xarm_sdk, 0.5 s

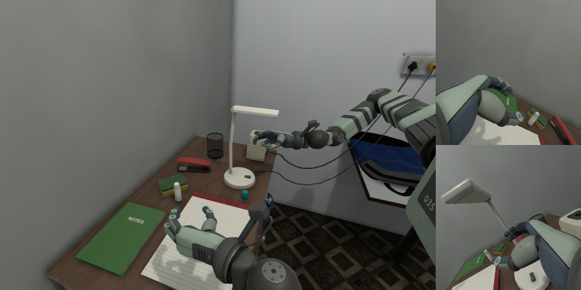R 486 -228 174, 51 85 -12, 86 -50 6, 44, tips 13 12 104, 20 68 105, 5 68 106, -8 34 56. L 567 128 178, 52 -82 -22, -85 -53 -3, 46, tips 13 -11 104, 20 -69 105, 5 -69 105, -9 -34 56. Camera 409 381 497, 32 -82 -48, -93 -37 0
right.set_servo_cartesian([486.0, -227.9, 173.6, 153.6, -82.5, 85.9])
right.set_gripper_position(464)
right.move_thumb(12.8, 11.8, 104.3)
right.move_index(20.2, 68.4, 105.3)
right.move_middle(5.1, 68.3, 105.6)
right.move_ring(-8.4, 33.9, 55.6)
left.set_servo_cartesian([567.2, 127.7, 177.9, -173.0, -77.2, -64.6])
left.set_gripper_position(484)
left.move_thumb(12.7, -10.7, 104.3)
left.move_index(19.6, -69.1, 105.3)
left.move_middle(5.1, -69.2, 104.9)
left.move_ring(-8.7, -33.9, 55.6)

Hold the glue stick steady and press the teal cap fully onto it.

right.set_servo_cartesian([482.1, -155.5, 132.5, 171.7, -63.5, 74.4])
right.set_gripper_position(482)
right.move_thumb(12.8, 10.3, 104.1)
right.move_index(19.4, 68.6, 105.3)
right.move_middle(5.1, 68.7, 105.8)
right.move_ring(-8.5, 33.9, 56.1)
left.set_servo_cartesian([620.6, 69.7, 128.3, -176.7, -76.0, -61.7])
left.set_gripper_position(511)
left.move_thumb(12.8, -8.6, 104.1)
left.move_index(19.5, -69.9, 105.3)
left.move_middle(5.1, -70.1, 104.8)
left.move_ring(-8.7, -34.0, 56.0)
